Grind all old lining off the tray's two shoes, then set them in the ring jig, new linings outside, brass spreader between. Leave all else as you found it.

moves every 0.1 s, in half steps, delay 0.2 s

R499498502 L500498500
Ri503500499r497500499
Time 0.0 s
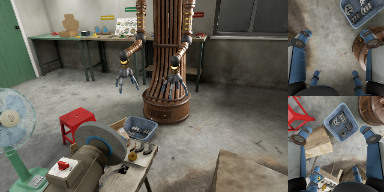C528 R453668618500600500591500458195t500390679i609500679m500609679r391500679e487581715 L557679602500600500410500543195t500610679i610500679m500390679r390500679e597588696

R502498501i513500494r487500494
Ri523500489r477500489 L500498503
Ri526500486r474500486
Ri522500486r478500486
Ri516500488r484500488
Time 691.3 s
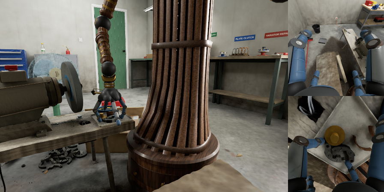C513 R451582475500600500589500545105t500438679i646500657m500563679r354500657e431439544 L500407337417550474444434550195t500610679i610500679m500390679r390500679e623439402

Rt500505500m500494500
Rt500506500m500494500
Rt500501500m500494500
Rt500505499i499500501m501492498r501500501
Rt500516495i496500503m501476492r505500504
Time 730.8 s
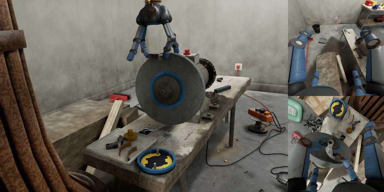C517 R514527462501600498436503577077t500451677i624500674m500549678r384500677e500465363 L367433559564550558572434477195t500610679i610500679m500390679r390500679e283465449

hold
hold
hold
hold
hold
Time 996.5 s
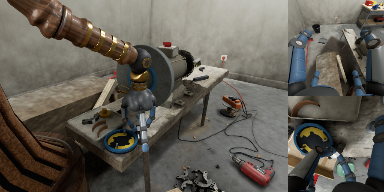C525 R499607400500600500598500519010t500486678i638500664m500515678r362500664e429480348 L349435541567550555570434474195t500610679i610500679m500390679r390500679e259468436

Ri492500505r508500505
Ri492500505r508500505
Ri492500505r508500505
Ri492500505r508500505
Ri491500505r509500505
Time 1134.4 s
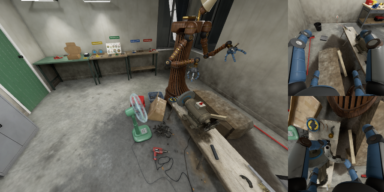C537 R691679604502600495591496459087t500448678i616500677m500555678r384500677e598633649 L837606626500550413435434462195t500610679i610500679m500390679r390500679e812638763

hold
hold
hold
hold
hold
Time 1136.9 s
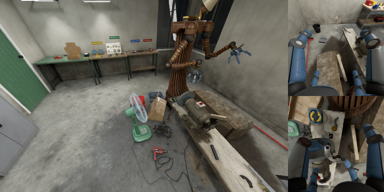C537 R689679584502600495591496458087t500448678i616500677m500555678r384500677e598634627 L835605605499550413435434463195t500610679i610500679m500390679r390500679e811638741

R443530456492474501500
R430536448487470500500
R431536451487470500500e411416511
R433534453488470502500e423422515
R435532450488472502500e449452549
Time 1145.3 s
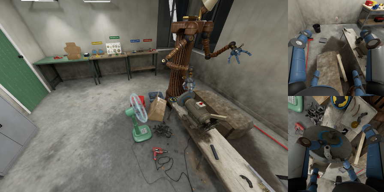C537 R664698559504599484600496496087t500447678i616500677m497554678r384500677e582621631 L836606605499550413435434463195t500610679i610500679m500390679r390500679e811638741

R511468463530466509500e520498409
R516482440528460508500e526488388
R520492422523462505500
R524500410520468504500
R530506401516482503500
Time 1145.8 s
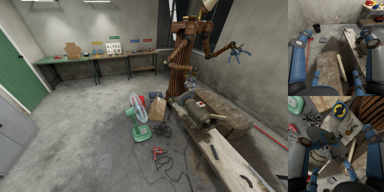C537 R666688549497599512597500524087t500447678i616500677m498554678r384500677e589619604 L836606604499550413435434463195t500610679i610500679m500390679r390500679e812638741

R533512398509494503500m502459484
R531514397508500504500
R526516403506500504500
R519526430503500503500
R513534462
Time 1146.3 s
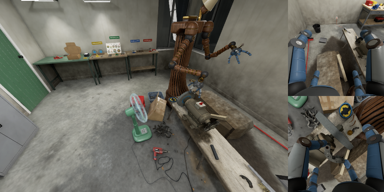C537 R673690525493597524595499532087t500447678i616500677m499555678r384500677e606614576 L836606605499550413435434463195t500610679i610500679m500390679r390500679e811638741

R509532482498502501500
R511526490
R516516486
R520506478
R516500473e517504494
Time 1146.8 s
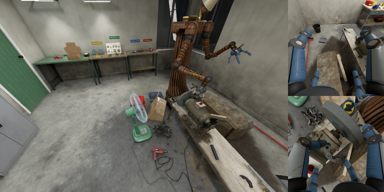C537 R677698516492596526595500532087t500447678i616500677m499555678r384500677e613614571 L835605605499550413435434463195t500610679i610500679m500390679r390500679e811638741

R511502471m502459484e516506497
R506504468
R499502466
R495496472
R492488484
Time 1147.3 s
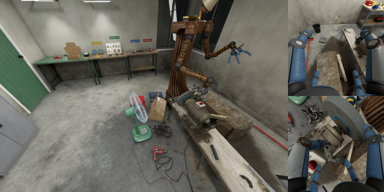C537 R679698509492596525595499532087t500447678i616500677m500555678r394501681e619613567 L836606605499550413435434463195t500610679i610500679m500390679r390500679e811638741

R492472490
R485462492
R461476492
R447496493
R465504495
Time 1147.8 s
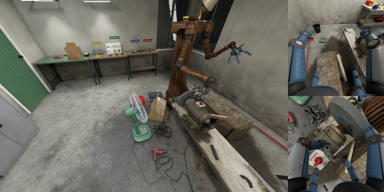C537 R674691505492597525595500532087t500447678i616500677m500555678r385500677e615610566 L836606605499550413435434463195t500610679i610500679m500390679r390500679e811638741

R489502497
hold
hold
hold
hold
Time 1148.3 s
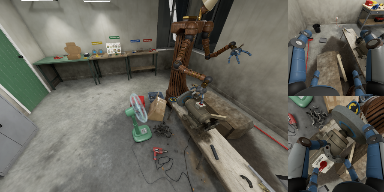C537 R669692505492597525595500532087t500447678i616500677m500555678r385500677e612610568 L836606605499550413435434463195t500610679i610500679m500390679r390500679e811638741

R504518499
R504534499
R510532499
R518520496
R524510496
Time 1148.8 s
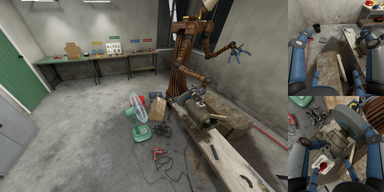C537 R669697504492596525595500532087t500447678i616500677m500555678r385500677e614611567 L835606605499550413435434463195t500610679i610500679m500390679r390500679e811638741

R529502499
R531500504
R531500511
R531500517
R530500521
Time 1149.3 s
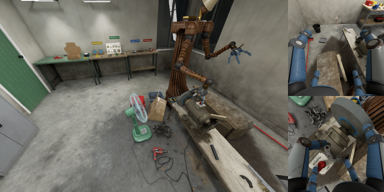C537 R674698504491596525595501530087t500447678i616500677m500555678r386492677e618612566 L835605605499550413435434463195t500610679i610500679m500390679r390500679e811638741

R527498523
R519490519
R507470508
R501454497
R500466494
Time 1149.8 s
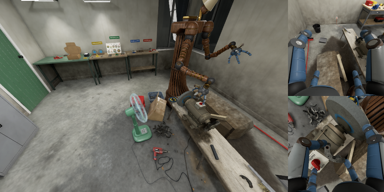C537 R680696509492597525595500531087t500447678i616500677m500555678r383499676e617612567 L836606605499550413435434463195t500610679i610500679m500390679r390500679e811638741

hold
R502500499
hold
hold
hold
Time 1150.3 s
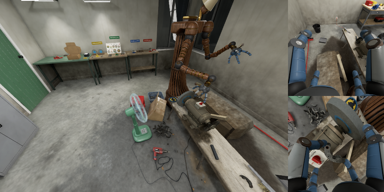C537 R679690508492597525595500532087t500447678i616500677m500555678r384500677e616610566 L836606605499550413435434463195t500610679i610500679m500390679r390500679e811638741

hold
R487498549496500499500
R471494601491500497500e414528588
R464492624490500495500e403530608
R465492622492500496500
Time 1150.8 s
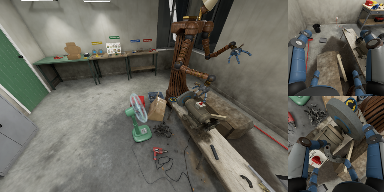C537 R677690515492597523595500532087t500447678i616500677m500555678r384500677e607614575 L836606604499550413435434463195t500610679i610500679m500390679r390500679e811638741

R470496618493502498500
R469496614491506499500
R472500604489520497500
R478502592487534498500
R484512577482540498500
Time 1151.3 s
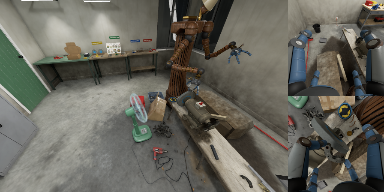C537 R667688546496599511596501528087t500447678i616500677m501555678r384500677e589620605 L836606605499550413435434463195t500610679i610500679m500390679r390500679e811638741

R489530556473536494500
R497544535468528492500
R503544509474516492500
R508538491484504495500
R507524489491500499500t500530489m498459484
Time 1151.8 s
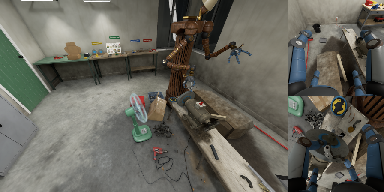C537 R664695561503599488600497497087t500447678i616500677m501555678r384500677e583623636 L835605605499550413435434463195t500610679i610500679m500390679r390500679e812638741

hold
hold
hold
hold
hold
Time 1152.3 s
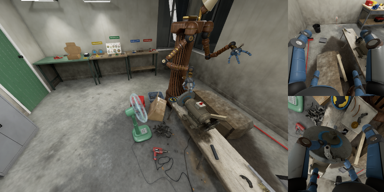C537 R664699559504598482600496497087t500448678i616500677m499555678r384500677e584623637 L836606605499550413435434463195t500610679i610500679m500390679r390500679e812638741

R502502499m502459484
hold
hold
hold
hold
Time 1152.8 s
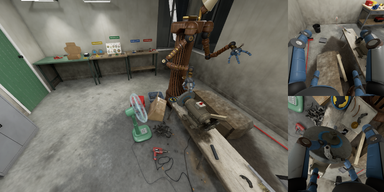C537 R664699559504598482600496497087t500448678i616500677m501555678r384500677e583623637 L835606605499550413435434463195t500610679i610500679m500390679r390500679e812638741

R507502489
R510502480m498459484
R510502480
R506502487
hold
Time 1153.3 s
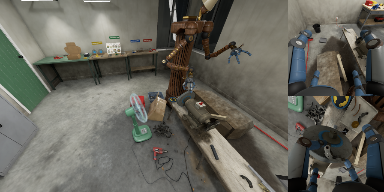C537 R665699557504598482600496496087t500447679i616500677m501554678r384500677e585625635 L836606605499550413435434463195t500610679i610500679m500390679r390500679e812638741

hold
hold
R507502496
Rt500530488m495460484
hold
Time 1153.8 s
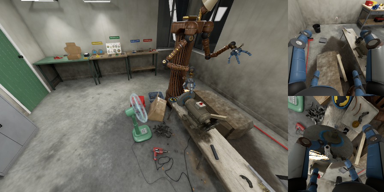C537 R665699556503598482600496496087t500447679i616500677m503554678r384500677e585625635 L835606605499550413435434463195t500610679i610500679m500390679r390500679e812638741

hold
hold
hold
Rm494460484
hold
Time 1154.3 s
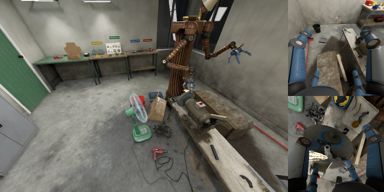C537 R665699556503598482600496496087t500447679i616500677m503554678r384500677e585625634 L835606605499550413435434463195t500610679i610500679m500390679r390500679e812638741

hold
hold
hold
hold
hold
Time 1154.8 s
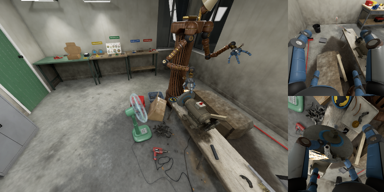C537 R665699556503598483600496496087t500446679i616500677m502553678r384500677e585625634 L835606605499550413435434463195t500610679i610500679m500390679r390500679e812638741

Rm494461484
hold
hold
hold
hold
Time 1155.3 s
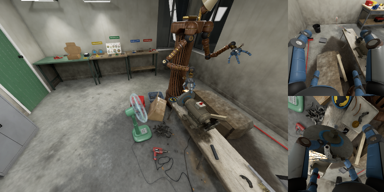C537 R665699556503598483600496496087t500446679i616500677m501553678r384500677e585625634 L835606605499550413435434463195t500610679i610500679m500390679r390500679e812638741

hold
hold
hold
hold
hold
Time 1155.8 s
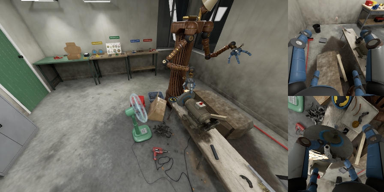C537 R665699556503598483600496496087t500446679i616500677m501553678r384500677e585625634 L835606605499550413435434463195t500610679i610500679m500390679r390500679e812638741

hold
hold
hold
hold
hold
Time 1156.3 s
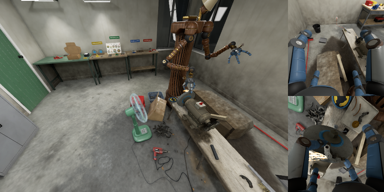C537 R665699556503598483600496496087t500446679i616500677m501553678r384500677e585625634 L835606605499550413435434463195t500610679i610500679m500390679r390500679e812638741

hold
Rm494461485
hold
hold
hold
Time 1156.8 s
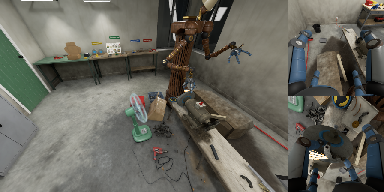C537 R665699556503598483600496496087t500446679i616500677m501553678r384500677e585625634 L835606605499550413435434463195t500610679i610500679m500390679r390500679e812638741

hold
hold
hold
hold
hold
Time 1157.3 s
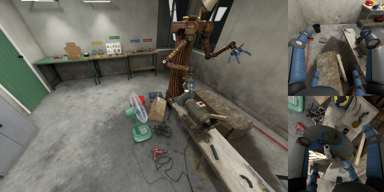C537 R665699556503598483600496496087t500445679i616500677m500553678r384500677e585625635 L835606605499550413435434463195t500610679i610500679m500390679r390500679e812638741

hold
hold
hold
hold
hold
